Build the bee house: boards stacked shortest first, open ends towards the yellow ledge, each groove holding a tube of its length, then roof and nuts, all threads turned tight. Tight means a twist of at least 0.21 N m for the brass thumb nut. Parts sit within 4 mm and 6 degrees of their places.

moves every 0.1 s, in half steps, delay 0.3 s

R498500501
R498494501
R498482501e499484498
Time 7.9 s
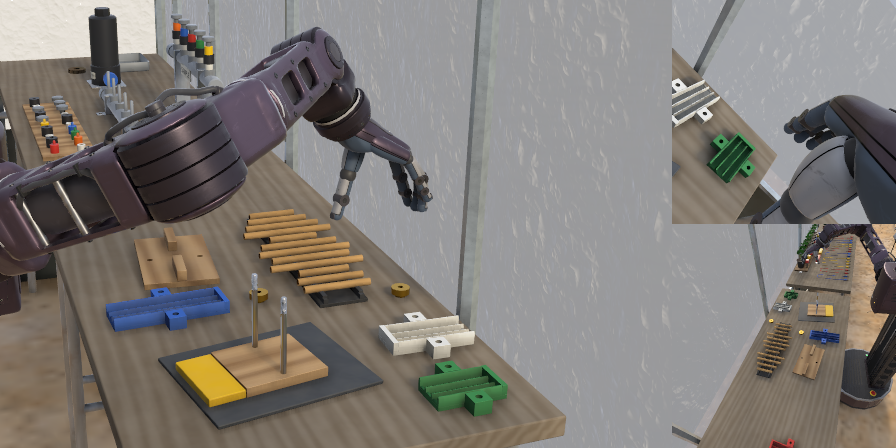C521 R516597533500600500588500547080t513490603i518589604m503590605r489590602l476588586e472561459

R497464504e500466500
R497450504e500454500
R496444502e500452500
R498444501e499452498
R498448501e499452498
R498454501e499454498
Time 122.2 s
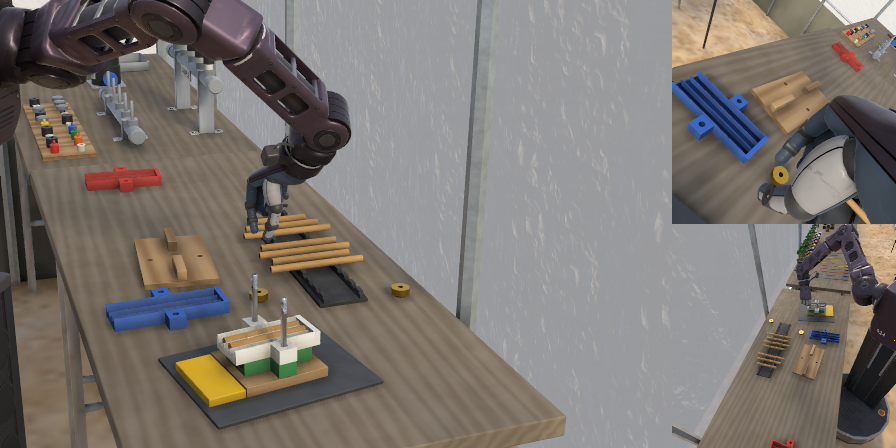C521 R480627591488599491440501580010t513523604i513556605m505536562r492533555l482533550e458541555

R504514611496508506500t500498501i500503501m500500501r500500501l500500501
R504518617496508506500e556534558
R503522620496510506500
R503522620496510506500i499501500
R504522617496510506500t500499500
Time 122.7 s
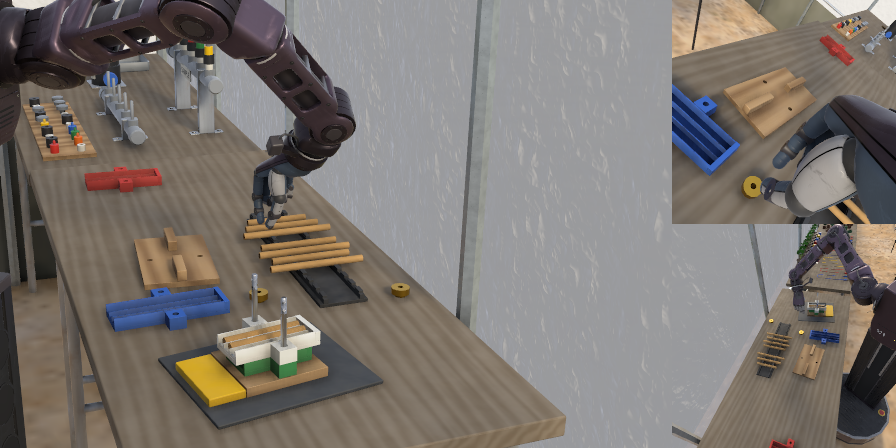C521 R480629612484598488444501583005t513527604i513552605m505536562r492534555l482533550e469544566

R504524617498510505500
R504524617498510505500
R504524615498510505500
R504522617496508506500
R504522617496508506500
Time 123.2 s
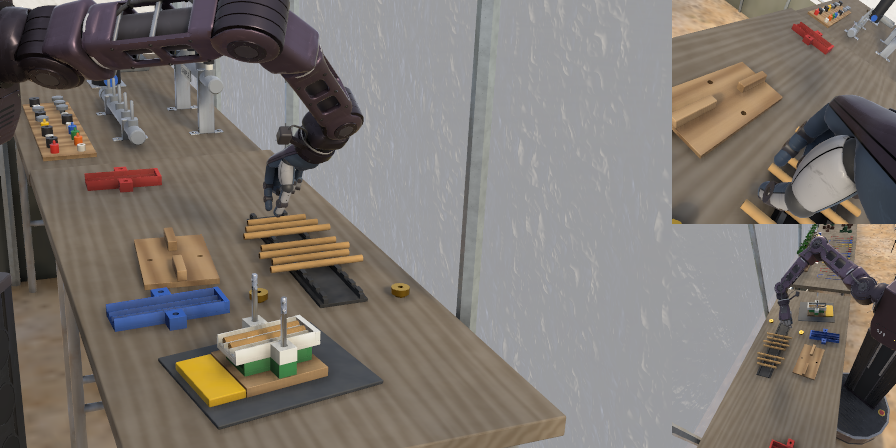C521 R482635640477596487451500587008t513524605i513554606m505536563r492533556l482533551e480555583

R504524617498510505500
R504524615498510505500
R504524615498510505500
R505524615498510505500
R505534604498508505500e481558604
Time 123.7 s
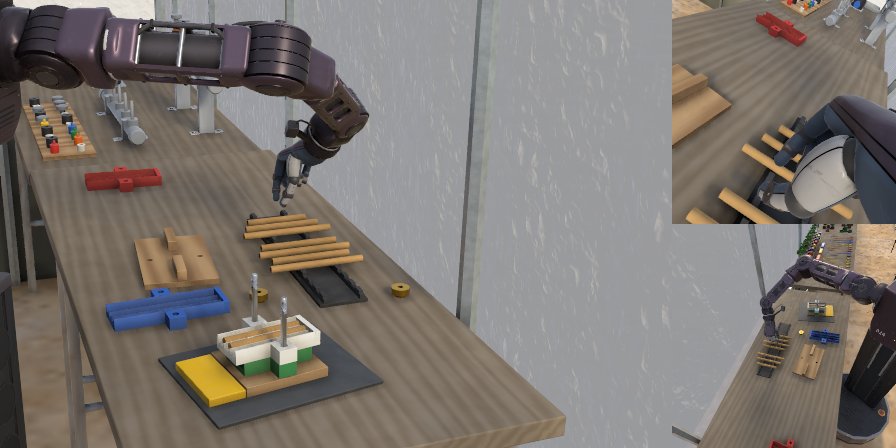C521 R483641668470594486458500591008t513524605i513554606m505536563r492533556l482533551e484573603

R503544587499506503500
R501546555500504500500
R500542524
R499526503
hold
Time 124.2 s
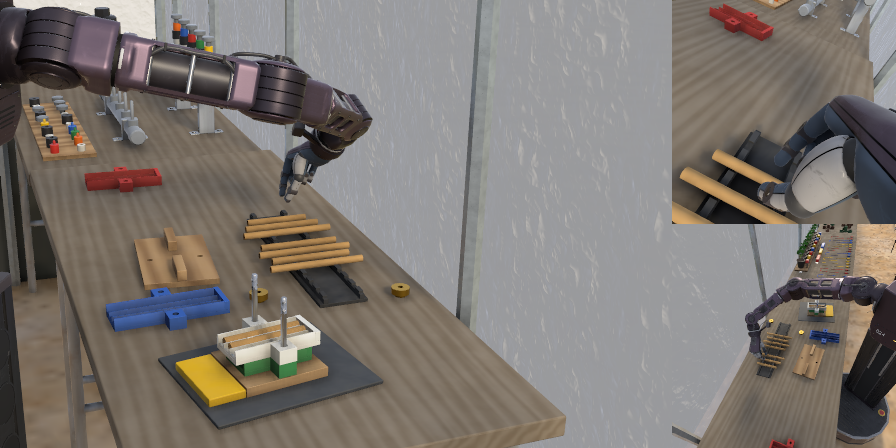C521 R484649694464592486464500593008t513524605i513554606m505536563r492533556l482533551e480587626

R499500498500500500500
hold
hold
hold
hold
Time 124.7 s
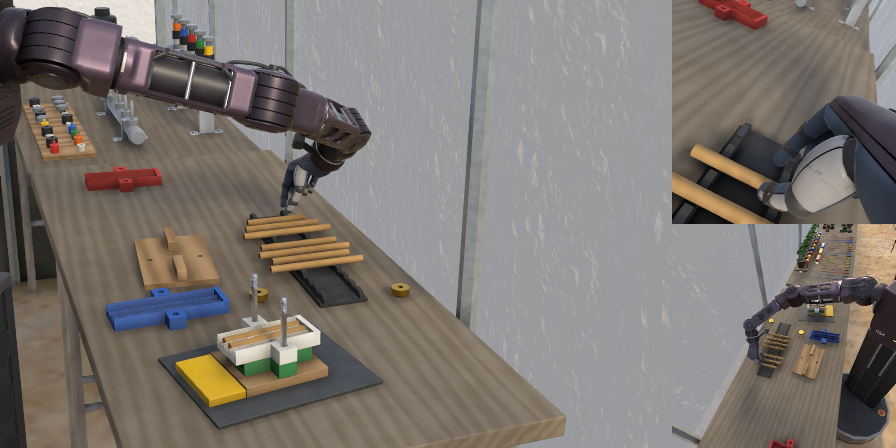C521 R484654695464592486464500593008t513524605i513554606m505536563r492533556l482533551e479589628

hold
R497496495
hold
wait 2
R496512500
R496524500
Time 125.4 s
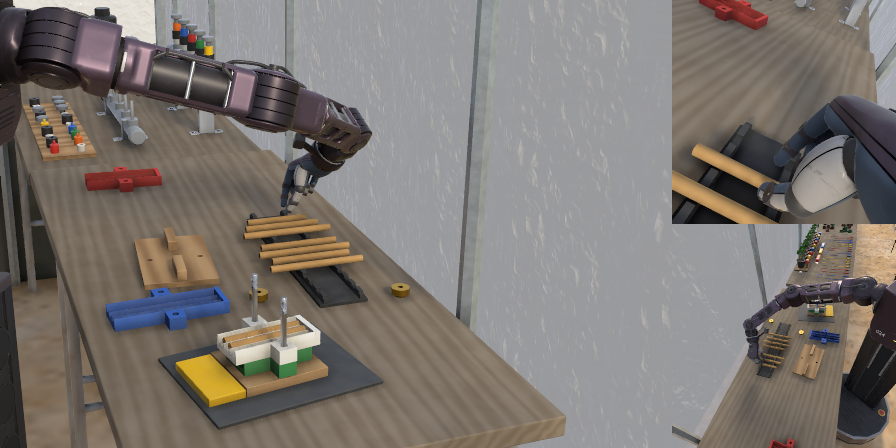C521 R485654694464592486464500593008t513524605i513554606m505536563r492533556l482533551e479589627

R497532499
R499528498
R497518499
hold
hold
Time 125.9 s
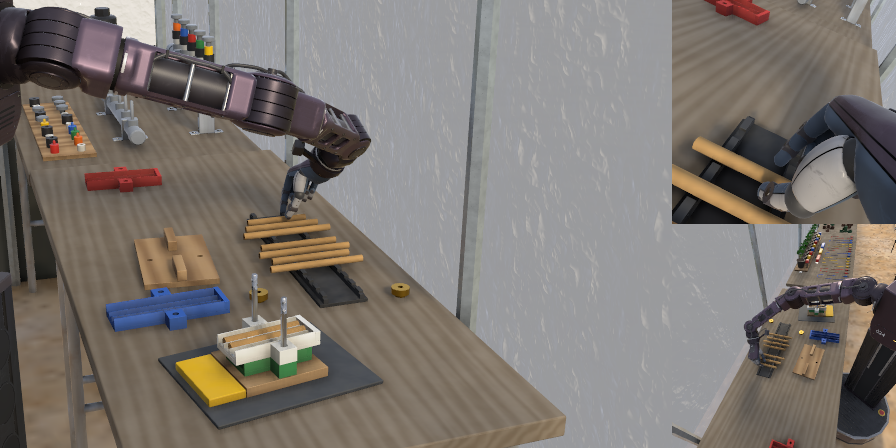C521 R484659694464592486464500593008t513524605i513554606m505536563r492533556l482533551e477592629

Rt500506500i501494500
hold
Ri501494500
Ri500496500
Rt500505498i501494498m500500499r500500499l500500499
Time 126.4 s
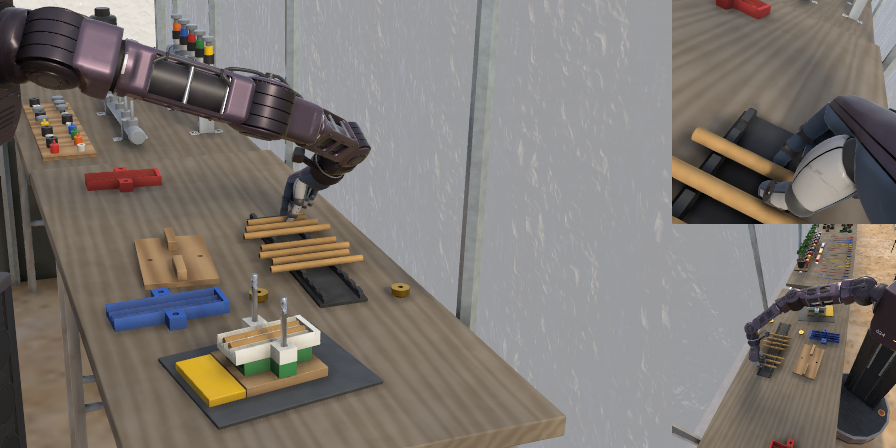C521 R484660694464592486464500593003t513528605i513551606m505536563r492533556l482533551e477593630

Rt501510497i502490496m500500497r500500498l500500498
Rt501513496i502487495r500500497
Rm500500497l501500498
Rt501513496m500500497r500500498l501500498
Rr500500498
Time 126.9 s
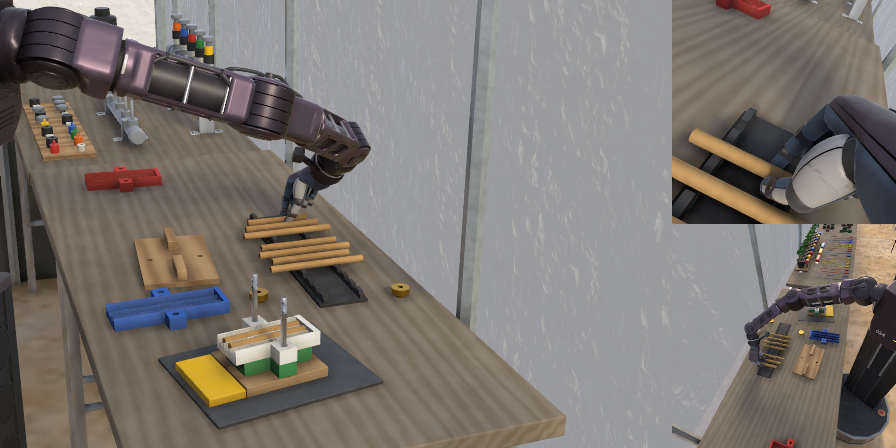C521 R484660695464592486464500593001t513529605i514549605m505537560r492533554l482533549e477593630

R498496501m500500497r500500498l500500498
R497482499
R497466499m500500497r500500498l500500498
R499440498
R497418499
R497402499m500501498r500501498l500501498
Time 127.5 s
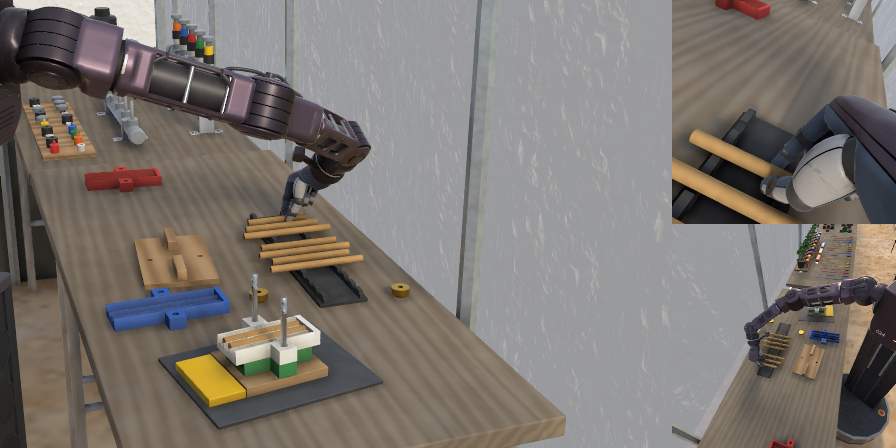C521 R484658695464592486464500593001t513529605i513549606m505537556r492533551l482533546e478591628

R497396499
R497398499
R497408499
R497428499r499501499l500501499
R497450499
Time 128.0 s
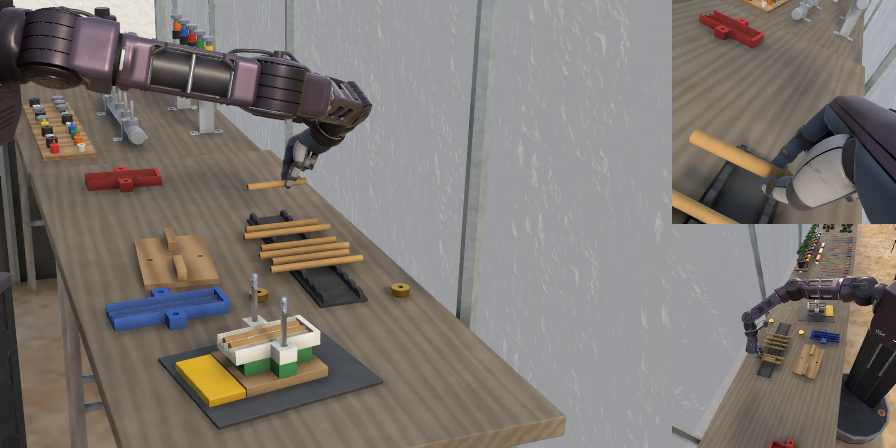C521 R484638695465593486465500593001t513529605i513549606m505538553r492534548l482534544e482580622

R498474501
hold
Rr500501500
hold
hold
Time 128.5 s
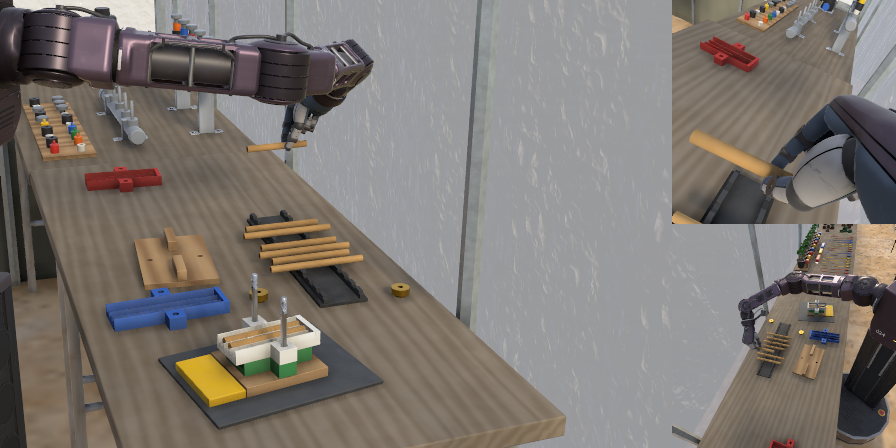C521 R484624694465592486464500593001t513529605i513549606m505538553r491535547l482535543e483576620

hold
hold
R496500500
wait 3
B496497498
B486491491
B472483482
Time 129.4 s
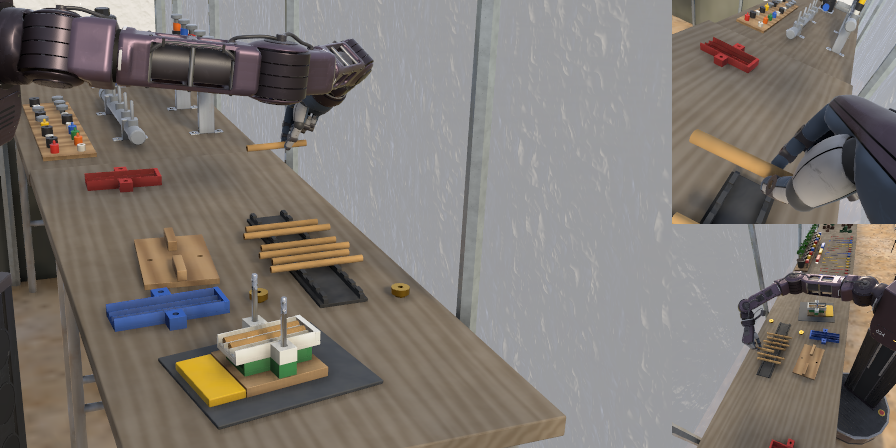C521 R484625695464592486464500593001t513529605i513549606m505538553r492536547l482535543e483577620

B462477475
B460475474
B468480479
B482489488
hold
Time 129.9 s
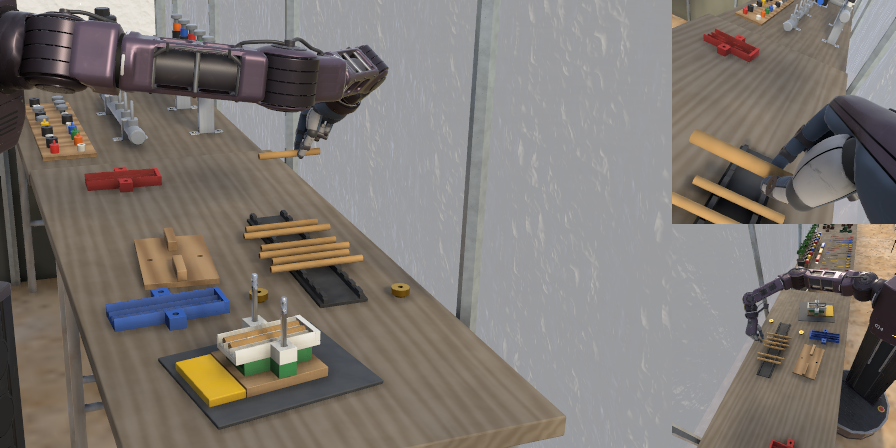C521 R495625674464592488470500595001t513529605i513549606m505538553r492536547l482535543e490576596

hold
hold
hold
hold
hold
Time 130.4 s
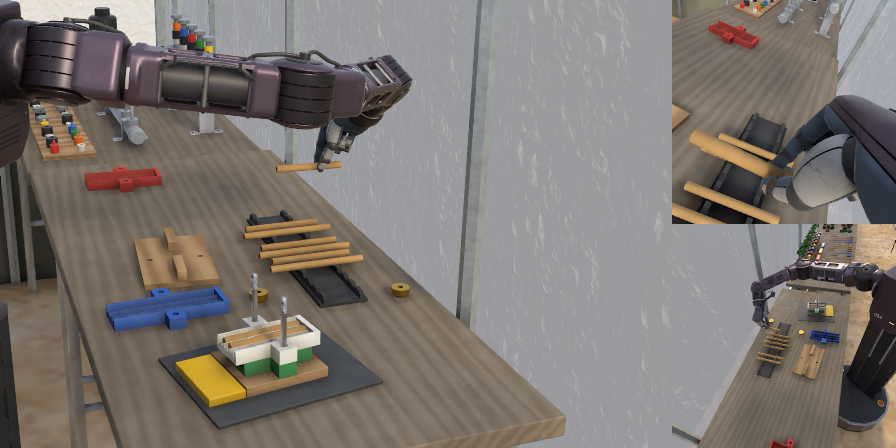C521 R499625665464592489472501596001t513529605i513549606m505538553r492536547l482535543e492577589

hold
hold
hold
hold
R495498480
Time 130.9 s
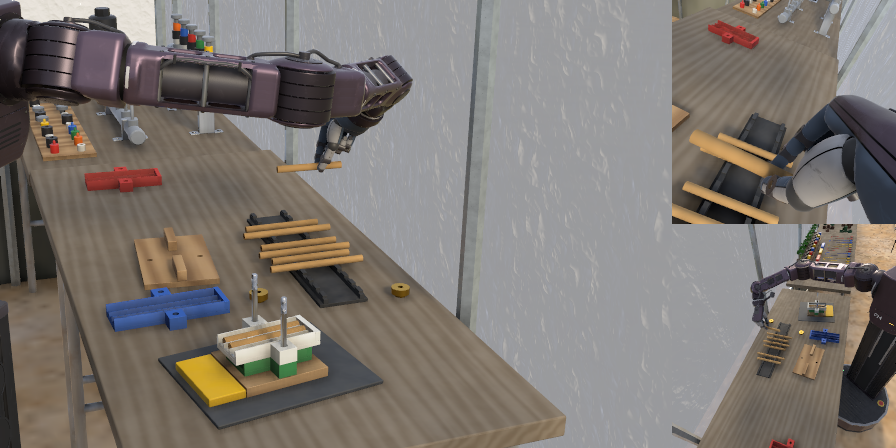C521 R499625664463592489472500596001t513529605i513549606m505538553r492536547l482535543e492577589

R493498457501498497500
R491498425502494495500
R489498401502492495500
R487498387502492495500
R486498381502492495500
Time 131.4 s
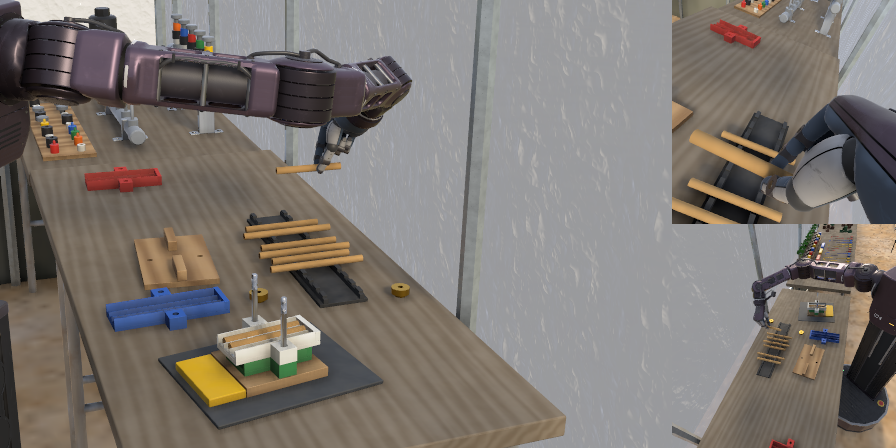C521 R499625659464593489472500596001t513529605i513549606m505538553r492536547l482535543e492574582

R485498379502492495500
R485498379502492495500
R485498379502492495500e464450415
R486498381502490495500e461458421
R486498381500490496500e456462426
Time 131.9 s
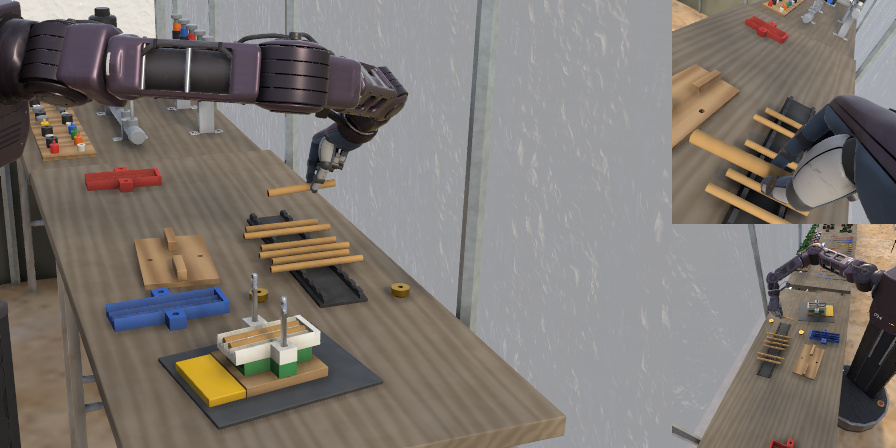C521 R496624631470595489466500594001t513529605i513549606m505538553r492536547l482535543e488561558

R488498380500492496500e454466431
R488500380502492495500e451472433
R487500378502492495500e448476436
R485500379502490495500e445480440
R486498381502490495500e446486446
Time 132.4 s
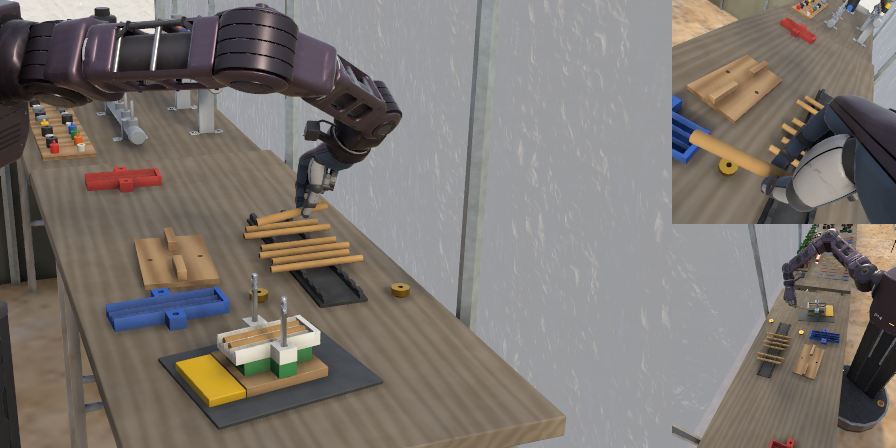C521 R494624601475596489459500591001t513529605i513549606m505538553r492536547l482535543e477552539

R487498382502492495500
R488502384502492495500e455480466
R488518395500492496500e472480482
R490538412501492497500e491492495
R494566450
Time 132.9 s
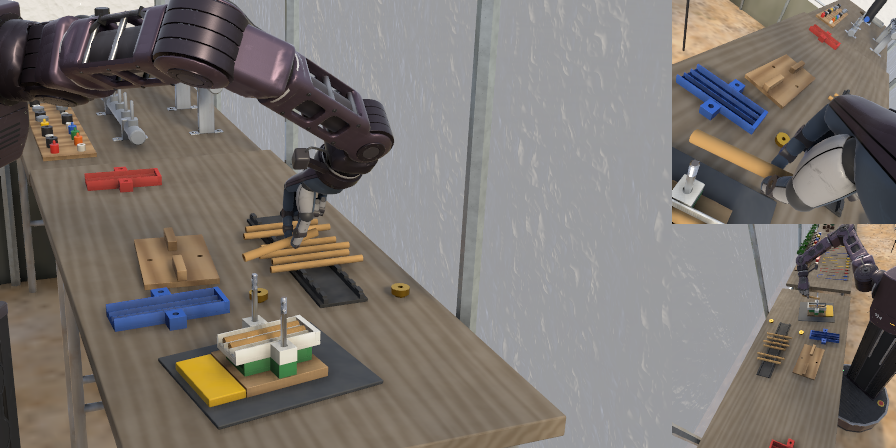C521 R491624572481598491453499588001t513529605i513549606m505538553r492536547l482535543e463548526

R500582480499498498500
R501574502
R500554504
R497528504
hold
